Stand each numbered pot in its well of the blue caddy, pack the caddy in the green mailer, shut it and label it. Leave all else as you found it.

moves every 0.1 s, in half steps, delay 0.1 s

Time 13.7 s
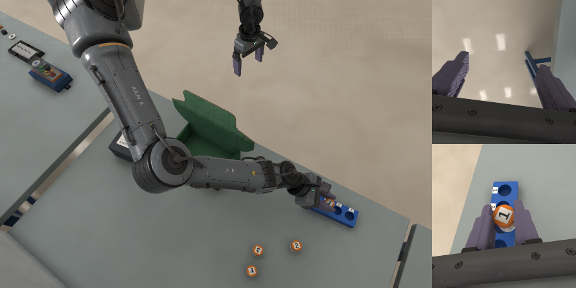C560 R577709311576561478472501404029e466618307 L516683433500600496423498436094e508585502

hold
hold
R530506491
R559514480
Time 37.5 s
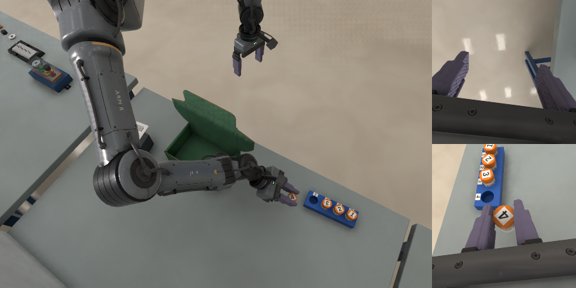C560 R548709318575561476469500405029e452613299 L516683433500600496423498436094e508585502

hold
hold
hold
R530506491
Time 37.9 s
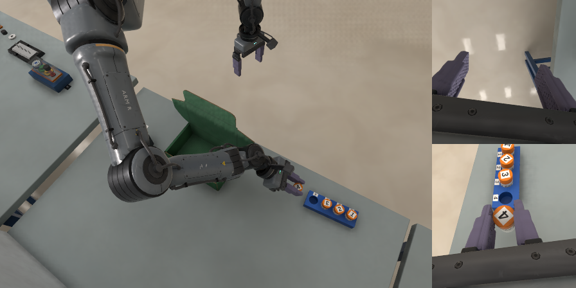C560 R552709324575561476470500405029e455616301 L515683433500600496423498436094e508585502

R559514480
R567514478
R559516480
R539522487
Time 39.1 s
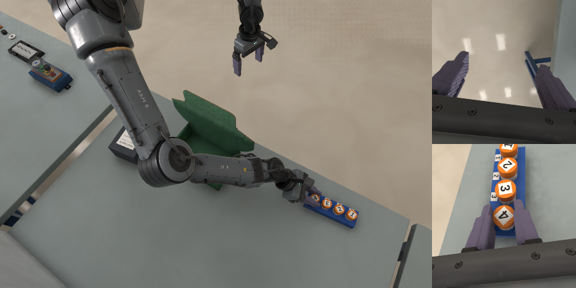C560 R568722319575561476470500405029e464627312 L516683433500600496423498436094e508585502

hold
R498500500500500500540
R498500500500500500540
R500500500500500502540
R500500500500500502540
R500500500500500500540
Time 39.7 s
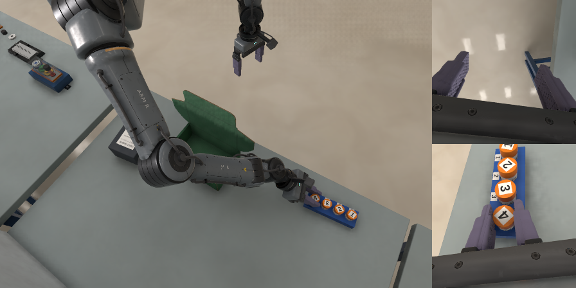C560 R568722319575562476470500405031e464627312 L516683433500600496423498436094e508585502

R500500500500500500539
hold
hold
hold
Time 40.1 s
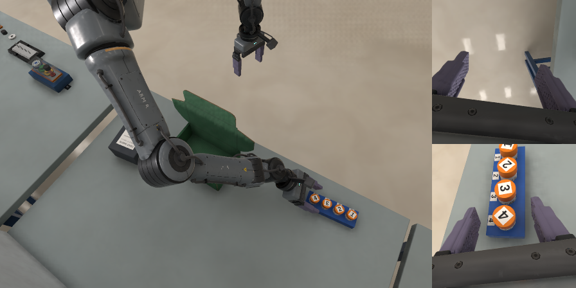C560 R568722319575562476470500405077e464627312 L516683433500600496423498436094e508585502

hold
R502498500
R509488496503504507500
R518478491508508514500
R530486481512510525500
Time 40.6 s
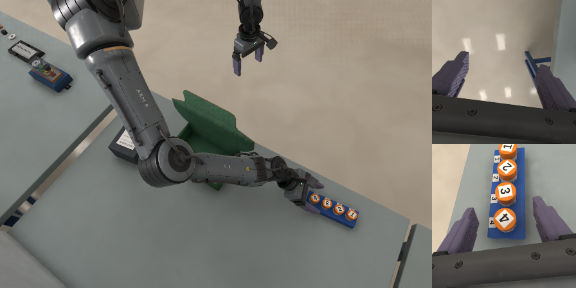C560 R569721318572565476468500405078e465626312 L515683433500600496423498436094e508585502

R537504476514514533500
R539510479513516537500
R534514482514516535500
R523520486511512527500
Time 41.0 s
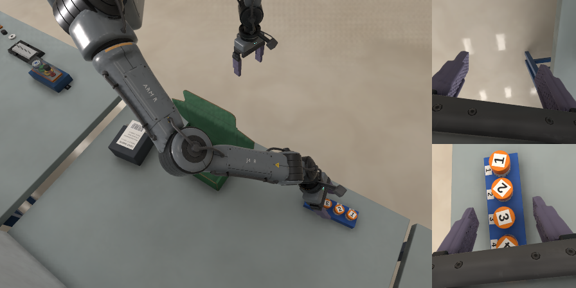C560 R578721314552582476458501409078e474625317 L516683433500600496423498436094e508585502

R511528494507508518500
R502534498
R500534500
R500522498
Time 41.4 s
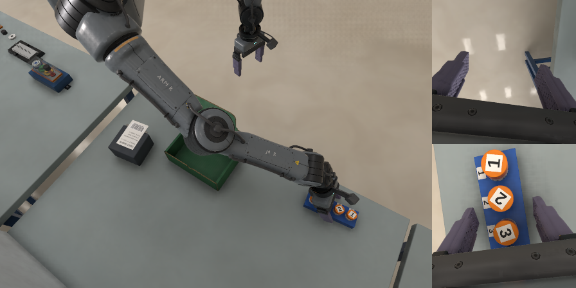C560 R580728312541588478453500412078e486626329 L516683433500600496423498436094e508585502

hold
hold
hold
R498500500500500500474
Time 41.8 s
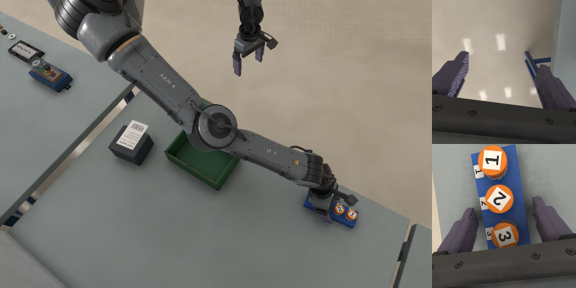C560 R580729312542588478453500412078e488627332 L516683433500600496423498436094e508585502

hold
hold
hold
hold
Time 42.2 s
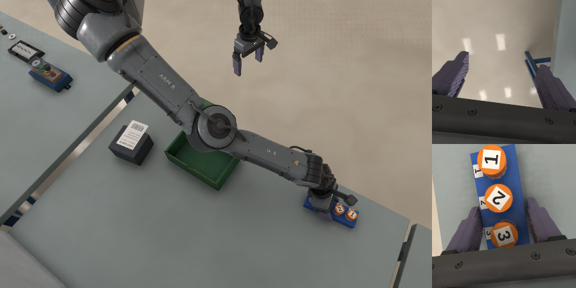C560 R580729312542588478453500412056e487627332 L516683433500600496423498436094e508585502

hold
R500496500
R500474500500500500494
R502448498
R501436496
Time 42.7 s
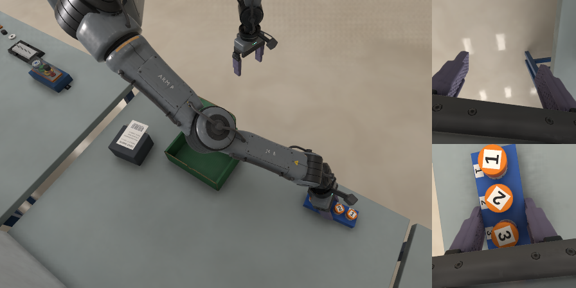C560 R580727313542588478453500412056e486626329 L515683433500600496423498436094e508585503

R500436500
R500432502
R498430502
R482440507
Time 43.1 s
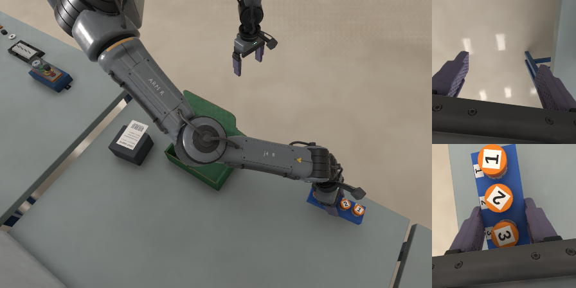C560 R580713312542588478453500412056e482620319 L515683433500600496423498436094e508585503

R460458517
R434480528
R416496533
R410500536
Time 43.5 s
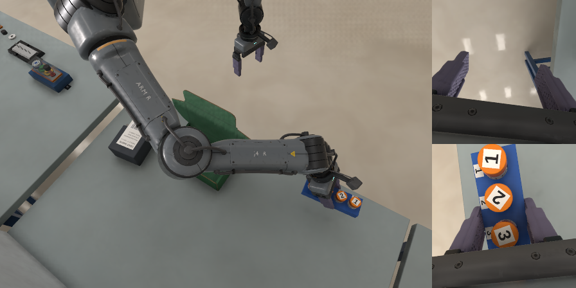C560 R571703316542588478453500412056e474616310 L516683433500600496423498436094e508585503

R416500533
R451500521
R486500508
R502500500
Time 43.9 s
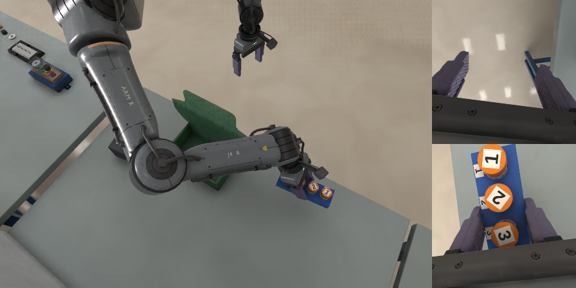C560 R554703322542588478453500412056e464613303 L515683433500600496423497436094e508585503

hold
hold
hold
R500494500 L500496500
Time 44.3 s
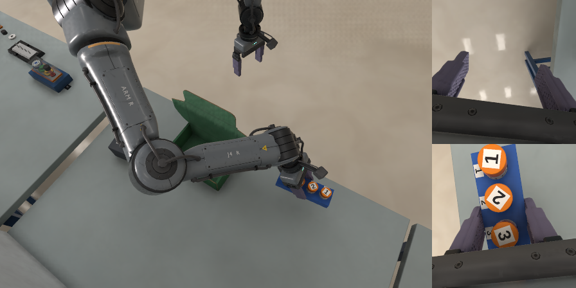C560 R555703323541588478453500412056e464613303 L515683433500600496423498436094e508585502

R500482500e500482500 L500484500e500484500
R502466500e502464500 L500466500e500466500
R502452498e500456500 L502454498e500456500
R500448500e498454498 L502448500e500452500
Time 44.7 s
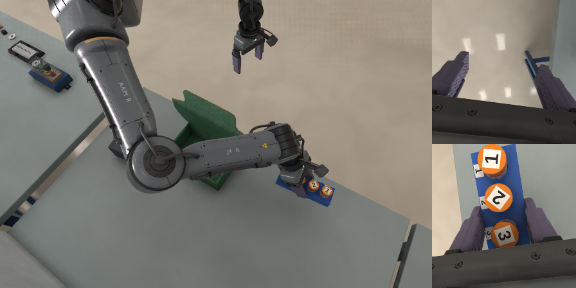C560 R555699323542588478453500412056e464609303 L515679433500600496423498436094e508581503

R500450500e500454498 L500452500e500454500
R500454500e500458498 L500456500e500458500
R500462500e500462500 L500462500e500462500
R500472500e500466502 L500472500e500468498
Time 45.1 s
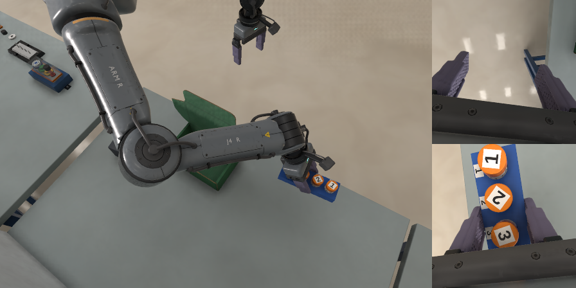C560 R555688323541588478453500412056e464599302 L515668433500600496423498436094e508571503

R500486500e502478502 L500488500e498482498
hold
L500500500
hold
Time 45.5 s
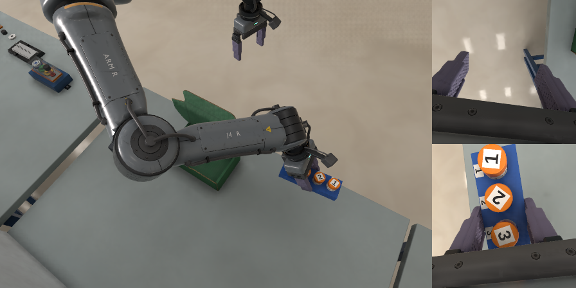C560 R555685323541588478453500412056e464594303 L515664433500600496423498436094e508567502

hold
R457488502
R409478505500502500500
R391478504500504500500
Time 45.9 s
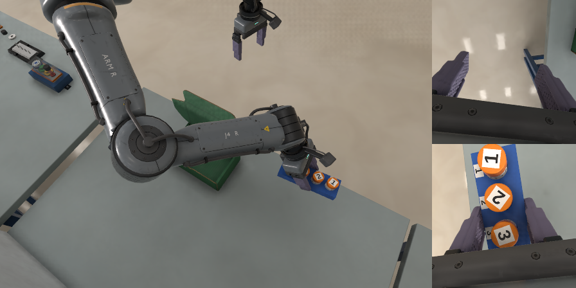C560 R551683323542588478453500412056e462592301 L516664433500600496423498436094e508567503

R395478507
R397480507500504502500
R399482509
R403490516502502500500
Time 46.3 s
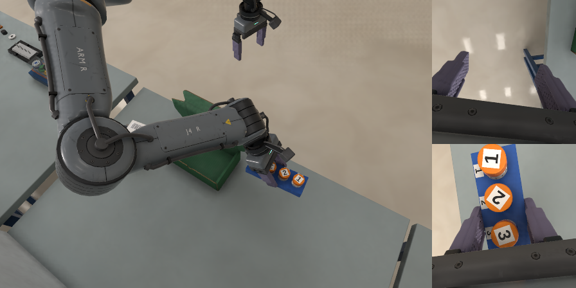C560 R528679324541588476450500413056e450580293 L516664433500600496423498436094e508567503

R408500523502504500500
R413510532500504500500
R417520539
R424532545500502500500
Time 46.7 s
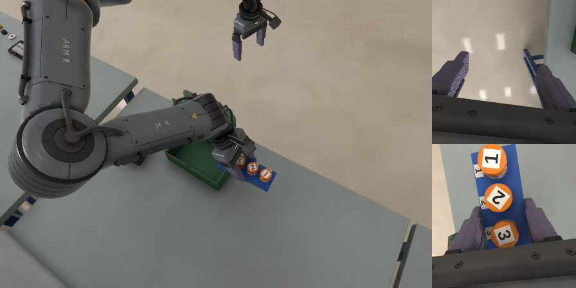C560 R507678330540588476448500414056e444572290 L516664433500600496423498436094e508567503

R431540552500504500500
R438542558
R443544556500502500500
R448544551
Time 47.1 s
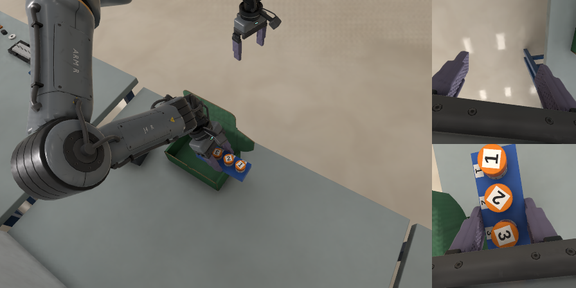C560 R491687341540588475447500415056e442579291 L516664433500600496423498436094e508567503

R452542550500502500500e505578529
R454540550500504500500e515584539
R454542550e519596552
R448544551500502498500
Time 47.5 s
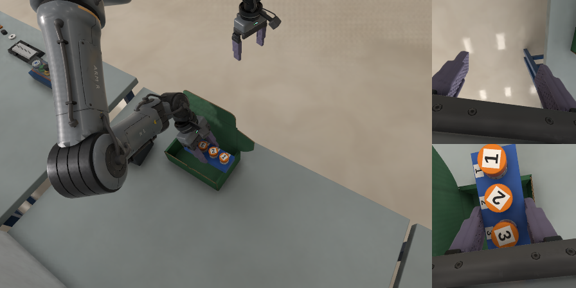C560 R479696352538589474445500417056e443596298 L516664433500600496423498436094e508567502

R463530536
R487512514
hold
hold
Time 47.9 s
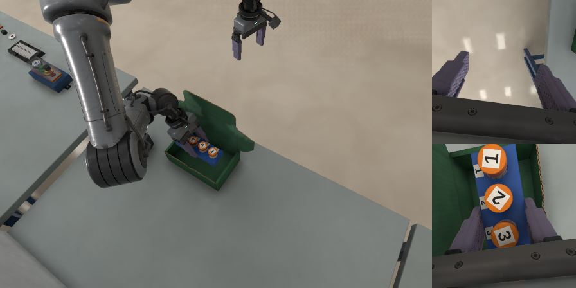C560 R471703360539589474444500417056e445611307 L516664433500600496423498436094e508567503

R502530500
R502560500
R500570500
R498568500
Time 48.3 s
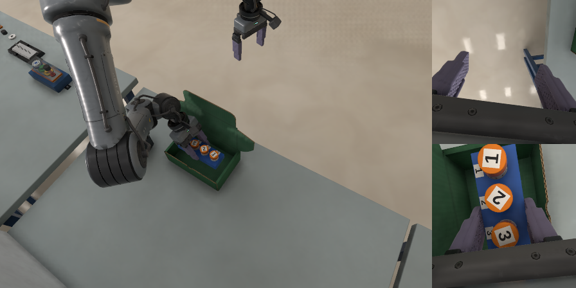C560 R472710360539588474444500417056e444612308 L516664433500600496423498436094e508567503

R500562502
R500554500
R500540500
R500526500
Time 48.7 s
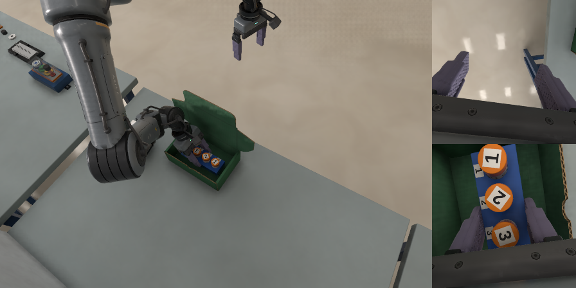C560 R471725360539588474444500417056e441617312 L516664433500600496423498436094e508567503

R500512500
hold
hold
R500500500500500500512
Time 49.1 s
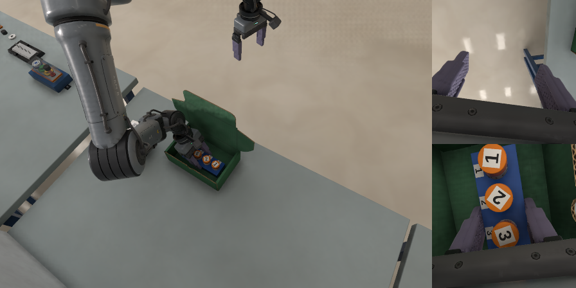C560 R471728360539588474444500417056e441619313 L516664433500600496423498436094e508567503

hold
hold
hold
R500492500
R500458500
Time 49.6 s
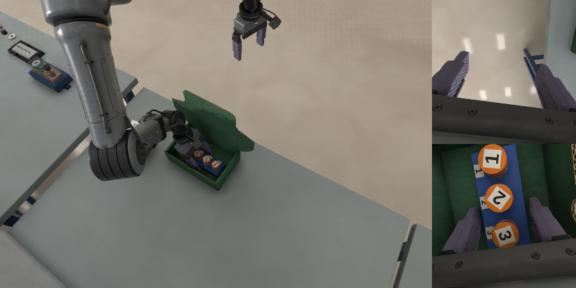C560 R471728360539588474444500417068e441619313 L516664433500600496423498436094e508567503

R500422498
R503410496500496500500
R507414495500488500500
R516426491498474498500
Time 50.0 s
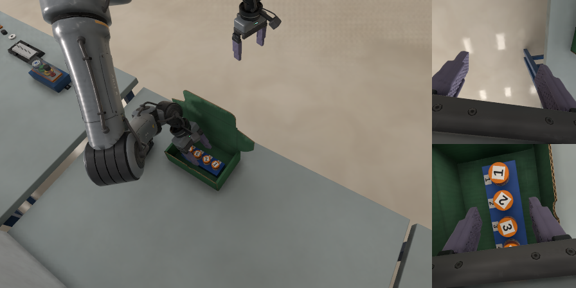C560 R472714360539589475445501416068e443613308 L516664433500600496423498436094e508567503

R526438482499458496500
R530452479501448494500
R532468480501444494500
R530488481501442494500
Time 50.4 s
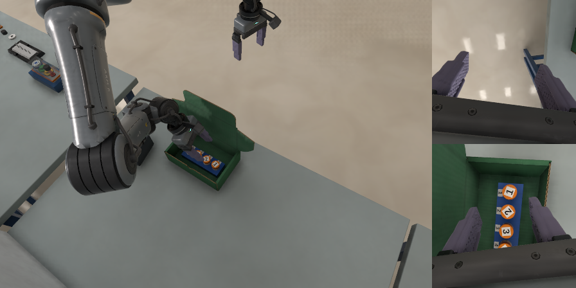C560 R477700357547587487471501404068e444598299 L516664433500600496423498436094e508567503

R528504481501442496500
R526512480503442496500
R528516481503442496500
R528516481501442496500
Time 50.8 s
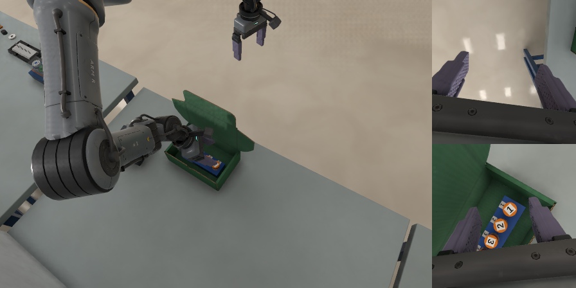C560 R483700353551586510516502401068e443584293 L516664433500600496423498436094e508567503

R526516480501442494500
R524516478503442494500
R524516478503442496500
R526516480501444496500 L500500500
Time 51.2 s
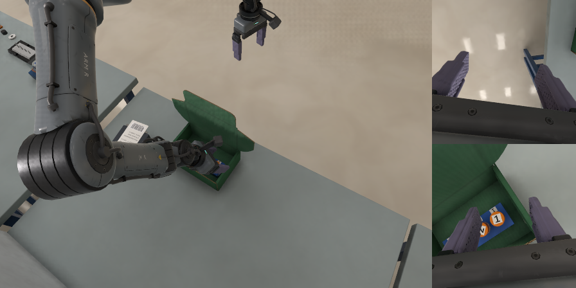C560 R489704348544583533557502418068e444579292 L516664433500600496423498436094e508567503

R522514482501448496500
R512508488500468498500
hold
R500502502500498500500
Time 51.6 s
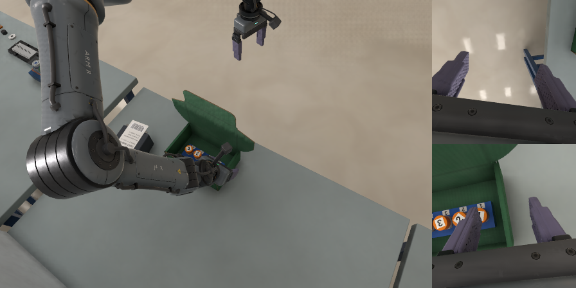C560 R493706344532582547583500444068e446580292 L516664433500600496423498436094e508567503

hold
hold
R500528500500500500472
R500558500e523546519
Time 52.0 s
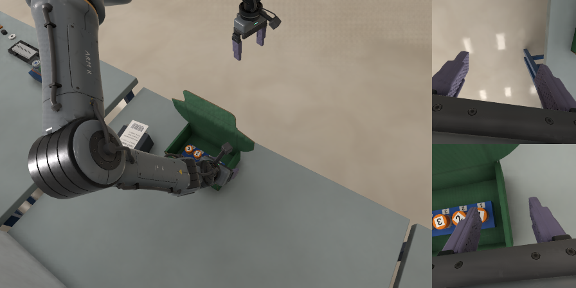C560 R493707344532582547583500445068e447580292 L516664433500600496423498436094e508567503

R499560504e525548521
R500548500
R498528498
hold
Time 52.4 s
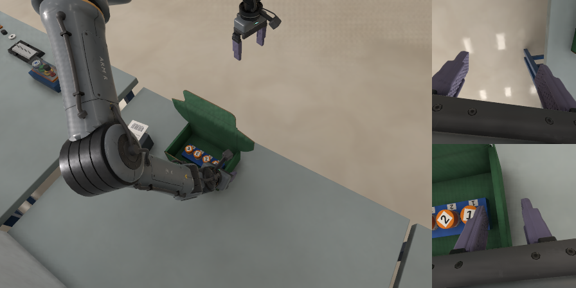C560 R493719344531582548583500445041e451589296 L516664433500600496423498436094e508567503

hold
hold
R500500500
hold
hold
R500500500500500500470
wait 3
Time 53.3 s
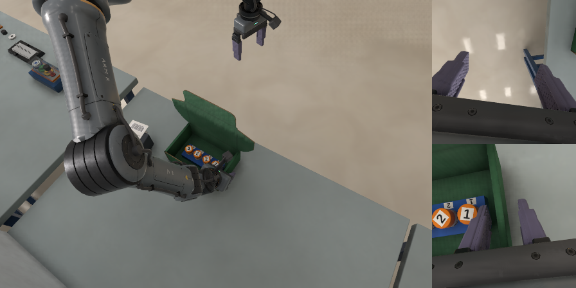C560 R493720344532582547583500445040e451590297 L516664433500600496423498436094e508567503

hold
hold
hold
R500500500500500500495
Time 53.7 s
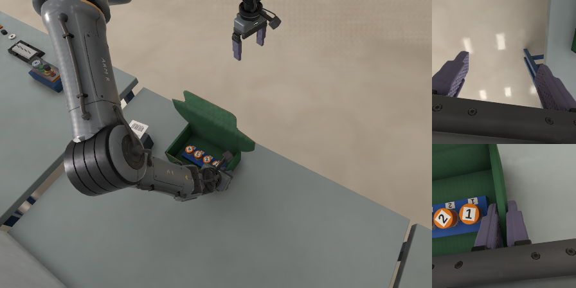C560 R493720344532582547583500445013e451590297 L516664433500600496423498436094e508567503

R496500497500504500500
R494500491500512500500
R488500488500518500500
R485500485500520500500
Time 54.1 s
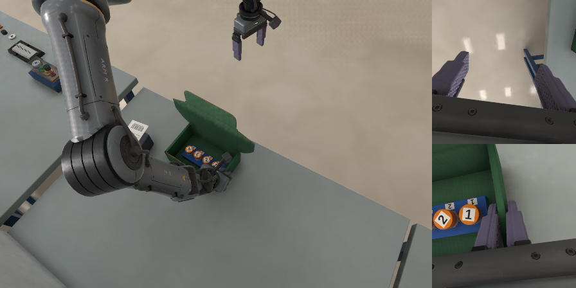C560 R492720343534582546580500440013e450590296 L516664433500600496423498436094e508567503

R483500485500524500500
R481500484500526500500
R479500484500528500500
R477500483500530500500
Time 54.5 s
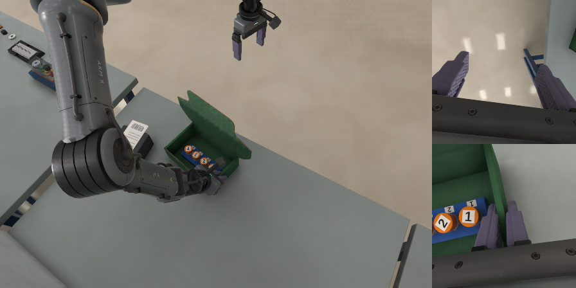C560 R488720340541582539568501427013e447590295 L516664433500600496423498436094e508567503

R476500485500532498500
R474500485498534498500
R472500489498534500500
R469500490500534500500
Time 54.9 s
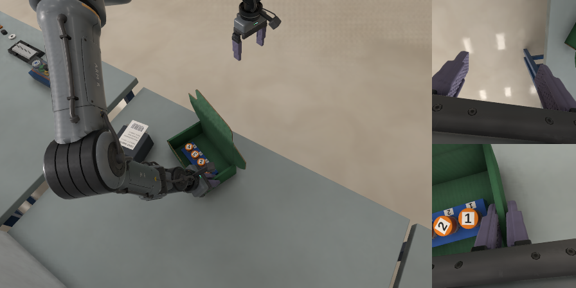C560 R482720336550582528548500412014e443590295 L516664433500600496423498436094e508567503

R469500490500534500500
R469500492498534500500
R471500494498534500500
R470500498500534500500
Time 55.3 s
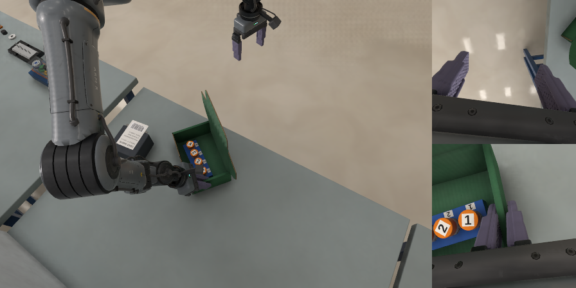C560 R475720334555582514524500403014e440593296 L516664433500600496423498436094e508567503

R470500498500534500500
R471500501498532500500
R473500503498530500500
R473500503500530500500
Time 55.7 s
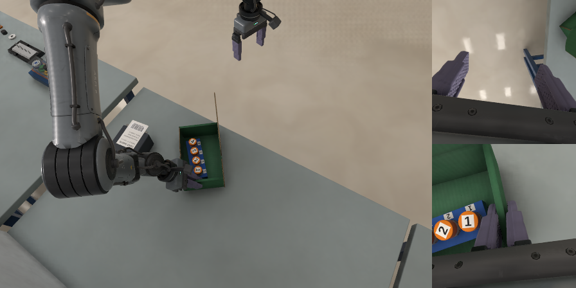C560 R468720334557582500500500400014e437597297 L516664433500600496423498436094e508567503

R475500505500528500500
R479500506498524500500
R481500505498522500500
R483500505500518500500
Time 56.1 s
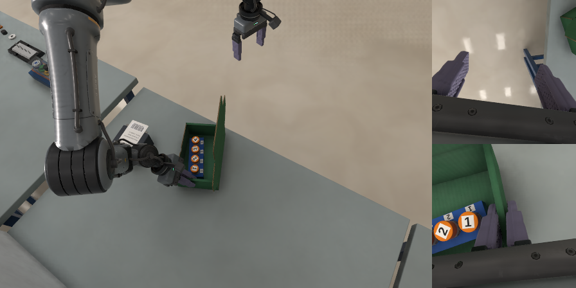C560 R463720336556582489480500402013e434601299 L516664433500600496423498436094e508567503

R489500504500514500500e503512507
hold
hold
hold
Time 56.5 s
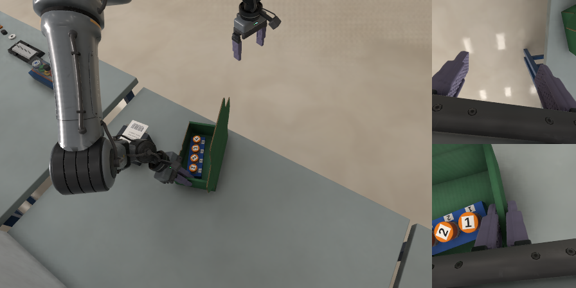C560 R461720336555582485473500404013e434604301 L516664433500600496423498436094e508567503

hold
R498500500500500502527
hold
hold
hold
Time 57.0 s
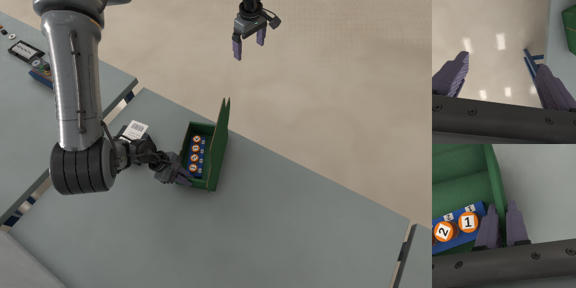C560 R461720336555582485473500404020e434604301 L516664433500600496423498436094e508567503

hold
hold
R500478500 L503502505500488502500
R500438502 L509506516499464504500
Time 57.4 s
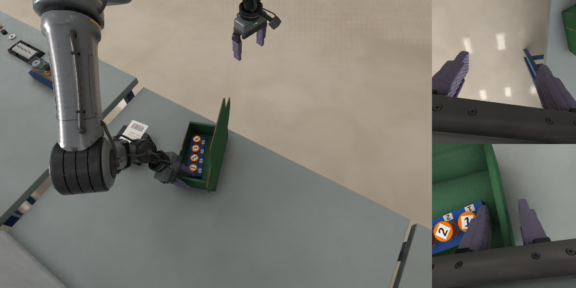C560 R461719336555582485473500404040e434604301 L516664433500600496424497435094e508567503

R489424516 L514508521497450504500
R470440541 L516510523497446504500
R453458568 L514510525499444506500
R444468581e449554533 L514510525499444506500
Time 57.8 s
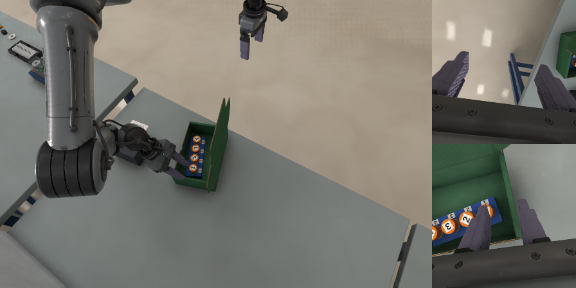C560 R457705342554583485473500404040e433598298 L519666438498600494454494412094e507570508

R444472581e425556541 L514508523497448506500
R444476579e402544543 L512508521497452504500
R447478576e383528547 L514508521499454504500
R445476575e371514557 L514508521499452506500
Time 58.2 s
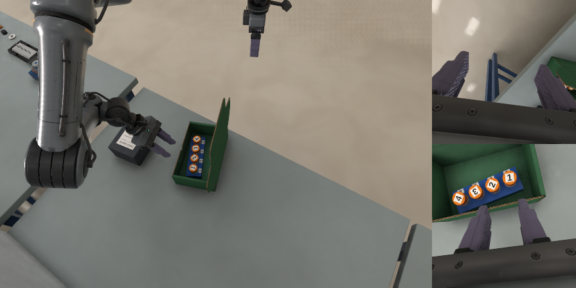C560 R445699360554583485473500404040e417609305 L522668443497600492492492401094e505574514

R443472579e371506567 L516508523497448506500
R440472582e382502576 L516510523497446504500
R447474576e405498572 L514510523499446504500
R470484543500500498500e447496545 L516508523499446506500
